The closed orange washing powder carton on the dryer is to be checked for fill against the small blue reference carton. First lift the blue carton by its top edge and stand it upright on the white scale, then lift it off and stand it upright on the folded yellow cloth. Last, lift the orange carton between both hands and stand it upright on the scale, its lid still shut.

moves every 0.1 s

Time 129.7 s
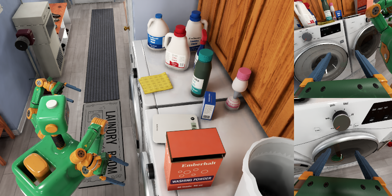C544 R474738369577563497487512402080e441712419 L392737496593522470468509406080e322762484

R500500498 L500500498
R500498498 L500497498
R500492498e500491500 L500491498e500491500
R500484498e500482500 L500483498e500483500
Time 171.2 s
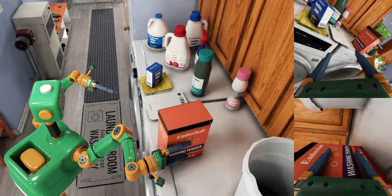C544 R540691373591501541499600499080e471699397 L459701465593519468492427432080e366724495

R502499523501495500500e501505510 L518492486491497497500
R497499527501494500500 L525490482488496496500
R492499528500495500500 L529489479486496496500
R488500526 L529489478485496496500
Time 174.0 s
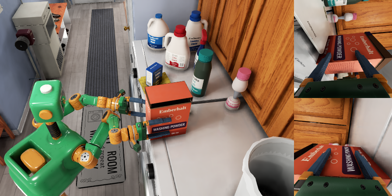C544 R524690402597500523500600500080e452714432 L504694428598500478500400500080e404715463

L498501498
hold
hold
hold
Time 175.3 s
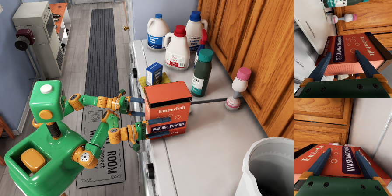C544 R523690403597501524499600499080e452714432 L505693428598500480500400500080e404714462

R493487503 L494489492
R492486502 L493488491
R492486502 L493488491
R493486503 L493488491
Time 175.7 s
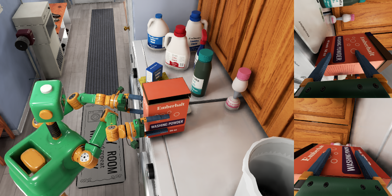C544 R521685402597501524499600499080e451710431 L503688428598500480500400500080e403711461

R494487503 L494489492
R494489504 L495491492
R495493504 L496495492
hold
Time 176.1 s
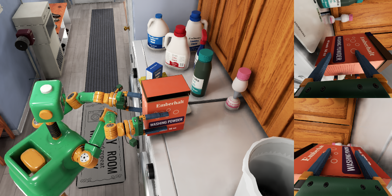C544 R520681402597501524499600499080e450708430 L502685428598500480500400500080e403709459

hold
L497500492
R497498505 L497500493
R497498510501500500500e501510505 L497500498e499498500
R498498517501499500500e504516506 L497500505499501500500e497496503
R499498524501499499500e503519508 L497500512499500500500e497499505
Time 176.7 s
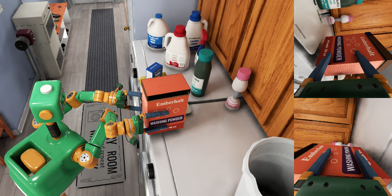C544 R521681405597501525499600499080e451710431 L502685430598500481500400500080e401708461

R499498528501499499500e502521509 L498500516500500499500e498502506
R499499530501498500500e502522508 L498501517500500499500
R499499530501498500500e502520506 L498501517499500500500
R499498528501498499500e502519505 L498500516500500500500
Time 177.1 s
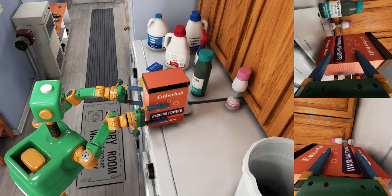C544 R522681416596501527499600499080e453718433 L502685440599500484500400500080e400708465

R498498528501498499500e502519504 L499500516500500500500
R499499528501498500500e502517503 L499501516500500499500
R499500529501498500500e501517503 L499501517500499499500
R499500530501498499500e499515503 L499501518499499500500
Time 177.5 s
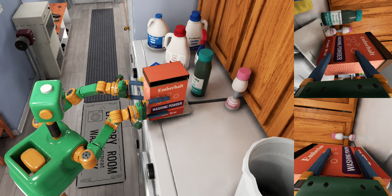C544 R523682427595501530499600499080e454724434 L503685450599500487500400499080e399710467

R499500530501498499500e500514502 L499502517499499500500
R499500528501498499500e501514501 L499503516
R499502525501498500500e500511501 L499504513500500499500
R498505516 L499506505
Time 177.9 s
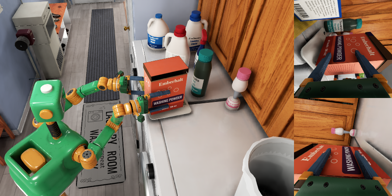C544 R525683437594501533499600499080e455729434 L504686460599500489500400500080e399711469

R497507508 L499509498
R497506504 L499508494
R497505503 L498506492
L497504492
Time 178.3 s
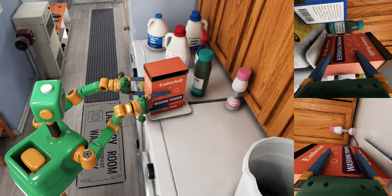C544 R525686439594501533499600499080e454732435 L504689462600500490500400500080e399713470

L497502493
hold
hold
R496500503 L497502492
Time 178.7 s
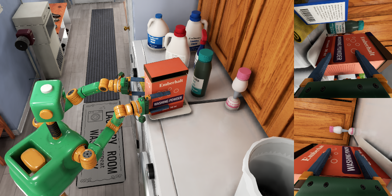C544 R525686439594501534499600499080e454732435 L504690462600500490500400500080e399713471

hold
R496500503 L497502493
L498501493
hold
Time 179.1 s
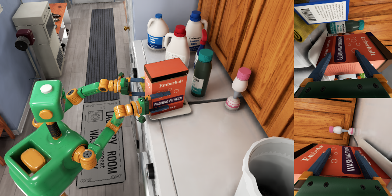C544 R525686439594501533499600499080e454732435 L504690462600500490500400499080e399714471

hold
R499500496 L492499500499501500500
R499500487 L485498506500500500500
R489499481500500500500 L472497507
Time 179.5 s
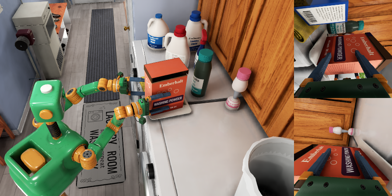C544 R526687436594501534499600499080e455732435 L502690463600500490500400499080e397714473

R476499480 L459497502
R461499480 L450498499
R452499481e491493504 L448498502501500500500
R449500486 L452498513502498501500
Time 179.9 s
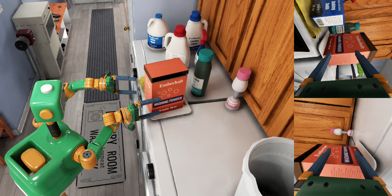C544 R511687428594501534500600499080e452729436 L483689464600500491500400499080e382715486

R451502495 L459500524503497502500
R456504513500499500500 L467501535504496503500
R463505530499499500500e482516506 L473501543505495504500
R472505542498500502500e490521504 L475501547505495504500
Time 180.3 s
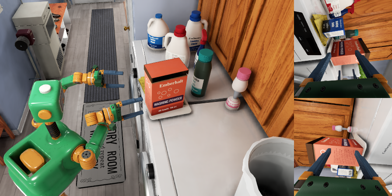C544 R492688432594500534501600499080e444731439 L468689478600504497504400493080e369716492

R480504549497500503500e493517502 L476501547506495503500
R487503550497500503500e495511501 L477501544505495503500
R490502550498500503500e499504500 L478500541505495503500
R491501551498500503500e499498500 L482500532504495503500
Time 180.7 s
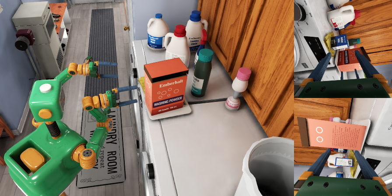C544 R486690454595505531496600495080e442736439 L458689499600509504509401486080e361718494

R494502550498500503500e499491501 L487500522503496502500
R505504543498500504500e501491501 L494500510
R517504532498500504500e506490498 L499499501
R528505520498500504500e513491496
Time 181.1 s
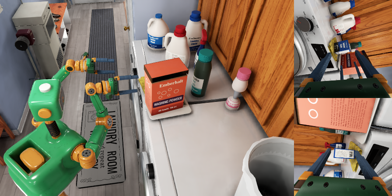C544 R488691473596512527490599492080e442731439 L454689505599510507511402484080e359718494

R534506510498500504500e517491495
R536505506499501504500
R535505506499501503500
R533505507499501503500
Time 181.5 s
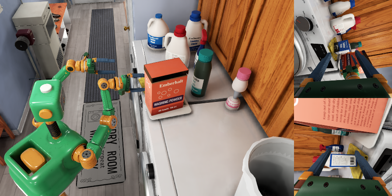C544 R504693477595519524483598490080e448727437 L455689505599510507511402484080e359718494

R533505508499502503500
R529504506499502503500 L499500499
R523504504499501502500
R514502501
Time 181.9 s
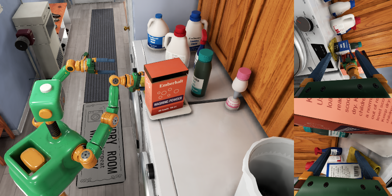C544 R516695480595524520478597488080e451720435 L455689505599510507511402484080e359718494

R504501499
R500500498
hold
hold
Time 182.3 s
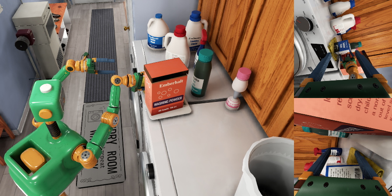C544 R518695481595524521478597488080e451720435 L455689505599510507511402484080e359718494

R499500498500500501500
L501500497
hold
L501500497
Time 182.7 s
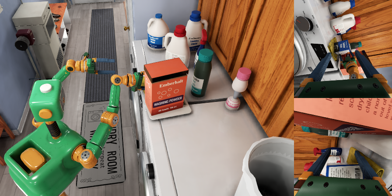C544 R518695481595525521477597488080e451719434 L455689505599510507511402484080e359718494

hold
hold
L499500498
R502503497
R505507494500502499500
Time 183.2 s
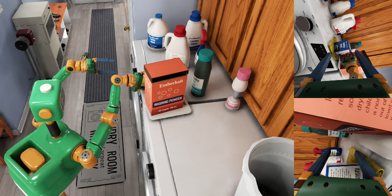C544 R518696481595525521478597488080e451719434 L455689505599510507511402484080e359718494

R507510492500503499500
R508510491500503500500
R508507488500503500500
R507503483500504500500
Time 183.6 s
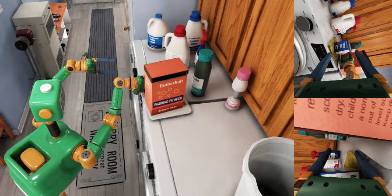C544 R521700478596524517478597489080e453724435 L455689505599510507511402484080e359718494

R507500480500505500500
R508500477500505500500
R510500473500506500500
R512500469499507500500
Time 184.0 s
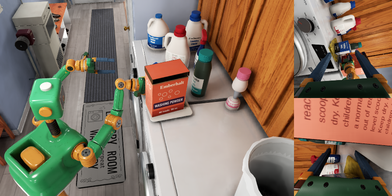C544 R524700472597524511477597491080e455726434 L455689507599510507511402484080e359718494

R511500468499507500500
R509499471499506500500
R506500480499505500500
hold
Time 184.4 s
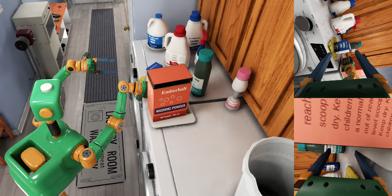C544 R528700463597524503476597493080e458727433 L456689505599510507511402484080e359718494

hold
R499500496
hold
hold
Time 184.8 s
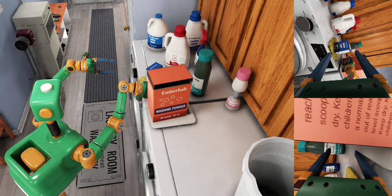C544 R528700462597524502476597493080e458727433 L455689505599510507511402484080e359718494

R501499488
R503499480499502500500
R505499475499503500500
R506499472500503500500
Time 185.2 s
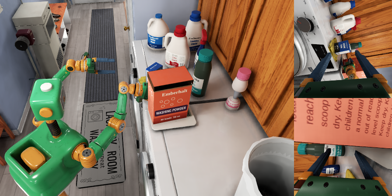C544 R529700458597524501476597493080e459729432 L455689506599510507511402484080e359718494

R506500471500503500500
R506500471499504500500e511504492
R506500472498504500500e510502493
R507499472498504500500
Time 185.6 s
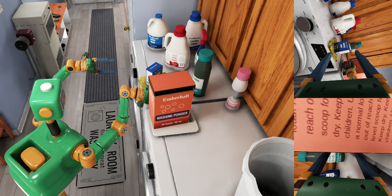C544 R531700449597524498475597494080e463731429 L455689505599510507511402484080e359718494

R506499472498504500500
R505499472499504499500
R505499474499503499500
R504499477499503500500
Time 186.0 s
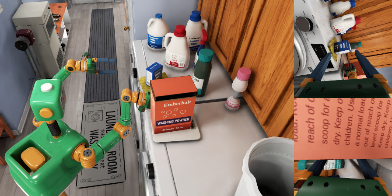C544 R533699440597524494476597495080e466733427 L455689505599510507511402484080e359718494

R502500484
R501500491
hold
hold
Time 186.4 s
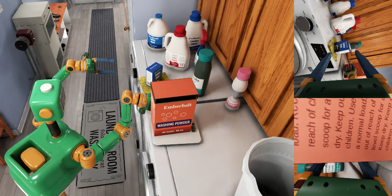C544 R534699437597524493475597495080e466733426 L455689505599510507511402484080e359718494

hold
R500500497
R498498499
R493493504
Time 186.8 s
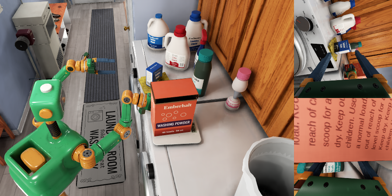C544 R534699437597524492475597495080e466733426 L455689505599510507511402484080e359718494

R484489508499499499500
R472486509499496498500e485494512
R462485509499494498500e478496516 L498500500
R456486507498493498500e477498515
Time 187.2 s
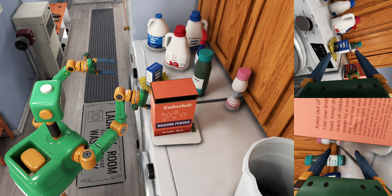C544 R523693441597522497478597493080e460730431 L456689504599510507511402484080e359718494

R455487504498492498500
R456487503499491498500
R461488502499492498500
R470491502499494498500
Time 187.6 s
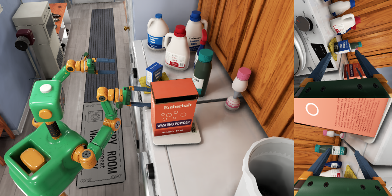C544 R504688443598518509483598488080e452728436 L455689505599510507511402484080e360718494

R481495501499497499500
R492498500
hold
hold
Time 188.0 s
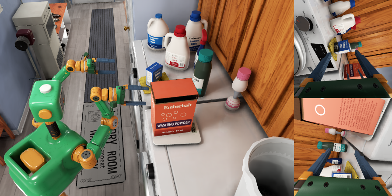C544 R499686444598517511484598486080e450726437 L455689505599510507511402484080e360718494

hold
hold
hold
R500500497
